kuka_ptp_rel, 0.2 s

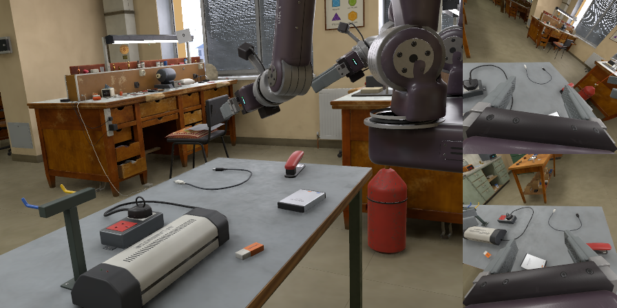R joints -1 -18 35 146 -34 -45 -169, 377 -95 1124, 76 41 -50, 47 -88 0, 94. L joints 32 -5 50 128 -65 -70 -161, 406 177 1107, 82 -49 -30, -45 -87 21, 94. Torso joints 769. Base. Camera -182 950 1220, 62 -75 -22, -78 -62 -7

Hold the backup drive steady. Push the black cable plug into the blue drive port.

R: PTP_REL {A1 -0.19, A2 -0.13, A3 0.00, A4 0.09, A5 0.22, A6 0.06, A7 -0.07}
L: PTP_REL {A1 0.19, A2 0.00, A3 0.01, A4 0.03, A5 -0.18, A6 -0.07, A7 -0.01}
SET_base({forward 18.0, left -20.8, turn_left 2.35})
